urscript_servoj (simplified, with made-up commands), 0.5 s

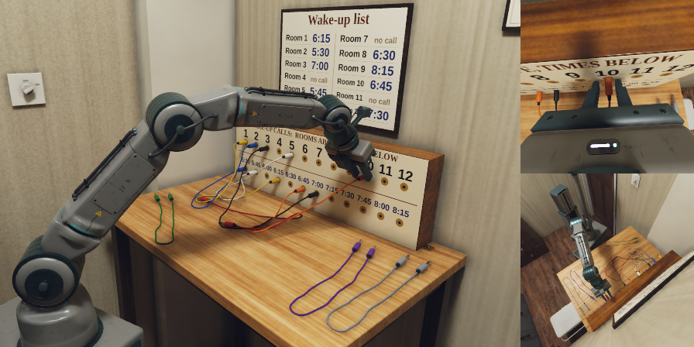R joints 47 36 11 61 11 46 -28, 653 -439 164, 61 -19 -77, -30 -95 0, 29. Torso joints 304. Camera -379 -719 497, 83 47 -31, 49 -87 2
servoj([0.8125, 0.6285, 0.1854, 1.0692, 0.1896, 0.8109, -0.4819])
rq_move(188)
set_torso([0.304])

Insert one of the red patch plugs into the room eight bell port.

servoj([0.8316, 0.6001, 0.1955, 1.1095, 0.2011, 0.7972, -0.5033])
